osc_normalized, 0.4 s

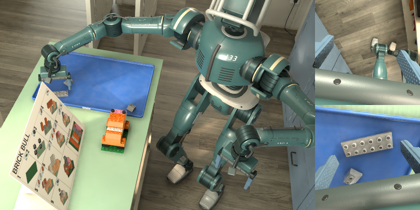R 514 -559 48, -1 -1 -100, 79 -61 0, 108. L 441 329 220, 0 0 -100, 0 -100 0, 110. Base. Camera 1202 553 1335, -54 -41 -74, -67 74 8

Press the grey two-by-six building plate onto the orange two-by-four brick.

[0.010, 0.011, -0.029, 0.000, 0.000, 0.000, -0.97, 0.000, 0.000, 0.000, 0.000, 0.000, 0.000, -1.00, 0.000, 0.000, 0.000]
